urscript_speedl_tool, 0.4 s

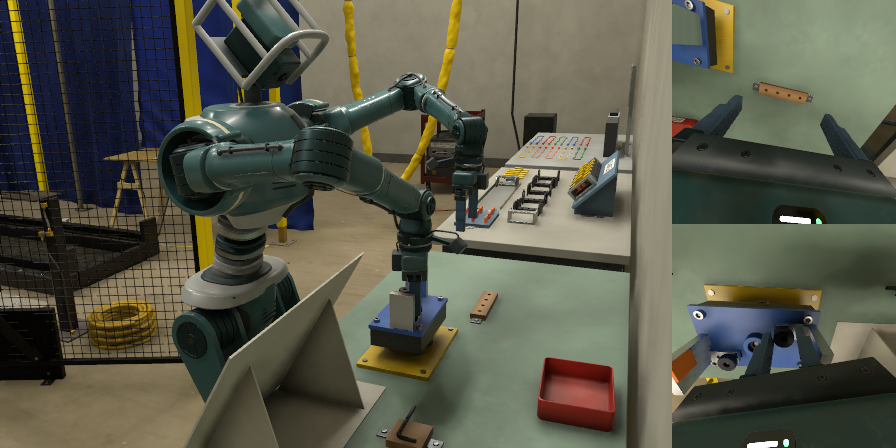R 144 493 1128, 1 100 0, -16 0 -99, 32. L 297 393 1392, 0 100 0, 42 0 91, 110. Base. Camera 1434, -1 27 96, 100 3 0

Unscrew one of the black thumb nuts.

speedl(in_tool([-0.001, 0.000, -0.001, -0.01, 0.00, 2.19]), a=5) # right
rq_move(182) # right
speedl(in_tool([0.000, 0.000, 0.000, 0.00, 0.00, 0.00]), a=5) # left
rq_move(0) # left
set_base([0.000, 0.000, 0.000])
